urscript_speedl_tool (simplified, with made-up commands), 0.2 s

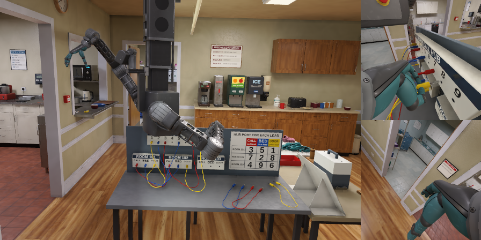R -669 2 1760, 0 100 0, -94 0 -35, 96, tips 15 -12 123, 21 106 124, 4 106 125, -13 107 122. L 152 548 1845, 0 87 50, 100 0 0, 2, tips 19 -34 106, 19 -58 108, 7 -44 63, -10 -42 56. Base. Camera 812, 0 19 98, 100 -3 0

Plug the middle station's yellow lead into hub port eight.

right: speedl(in_tool([0.000, 0.000, 0.000, 0.00, 0.00, 0.00]), a=5)
right: rq_move(0)
right: set_thumb([0.000, 0.000, 0.000])
right: set_index([0.000, 0.000, 0.000])
right: set_middle([0.000, 0.000, 0.000])
right: set_ring([0.000, 0.000, 0.000])
left: speedl(in_tool([-0.001, -0.002, 0.028, 0.02, 0.00, -0.04]), a=5)
left: rq_move(255)
left: set_thumb([0.000, 0.000, 0.000])
left: set_index([0.000, 0.000, 0.000])
left: set_middle([0.000, 0.000, 0.000])
left: set_ring([0.000, 0.000, 0.000])
set_base([0.000, 0.000, 0.00])
